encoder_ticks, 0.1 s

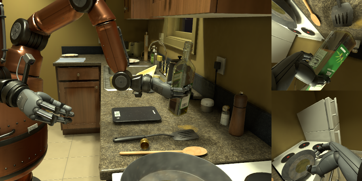R joints -41 55 -37 132 -3 -65 85, 522 -26 227, 53 73 -43, 81 -58 2, 41, tips 13 13 104, 20 66 105, 5 67 105, -8 34 55. L joints -1 58 -27 103 19 -66 -115, 602 412 208, 41 90 13, -87 34 36, 54, tips 17 -5 104, 17 -72 105, 3 -71 105, -11 -71 102. Torso joints 299. Camera 948 -330 434, -57 77 -29, 80 60 1
1581,2674,1622,3547,2015,1304,3010,41,13,13,104,20,66,105,5,67,105,-8,34,55,2037,2702,1745,3223,2269,1294,738,54,17,-5,104,17,-72,105,3,-71,105,-11,-71,102,299

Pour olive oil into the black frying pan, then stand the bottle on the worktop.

1582,2674,1622,3548,2014,1303,3010,41,13,12,104,20,66,105,6,66,105,-8,34,55,2078,2720,1757,3195,2319,1261,787,39,15,-54,88,17,-42,98,4,-54,101,-10,-65,102,299
